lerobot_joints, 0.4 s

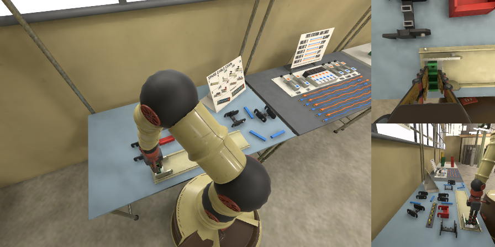R joints -16 0 45 116 2 18 28, 381 102 873, 0 1 -100, -25 -97 -1, 23. Torso joints 249. Base. Camera 35 150 1732, 48 -35 -81, -59 -81 0
{"j1.pos": -15.7, "j2.pos": 0.4, "j3.pos": 45.2, "j4.pos": 116.1, "j5.pos": 1.8, "j6.pos": 17.7, "j7.pos": 28.5, "grip.pos": 18, "t1.pos": 249.4, "forward.pos": 0.0, "left.pos": 0.0, "turn_left.pos": 0.0}

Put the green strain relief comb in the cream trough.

{"j1.pos": -15.7, "j2.pos": 1.5, "j3.pos": 46.1, "j4.pos": 115.5, "j5.pos": 2.0, "j6.pos": 16.3, "j7.pos": 28.3, "grip.pos": 10, "t1.pos": 249.4, "forward.pos": 0.1, "left.pos": 0.0, "turn_left.pos": 0.0}
